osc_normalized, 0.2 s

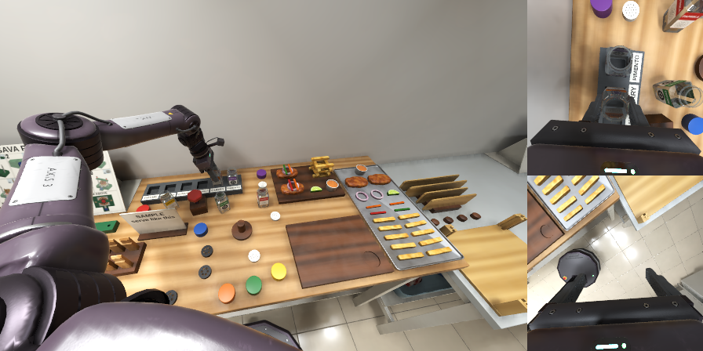R 362 -506 269, 0 0 -100, 0 -100 0, 110. L 576 414 82, 12 -22 -97, -88 -48 0, 43. Base. Head 20 44. Camera 132 28 620, 67 25 -70, 34 -94 0

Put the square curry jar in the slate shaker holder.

[0.000, 0.000, 0.000, 0.000, 0.000, 0.000, -1.00, 0.002, -0.003, -0.039, 0.000, 0.000, 0.000, 0.32, 0.000, 0.000, 0.000, 0.000, 0.000]
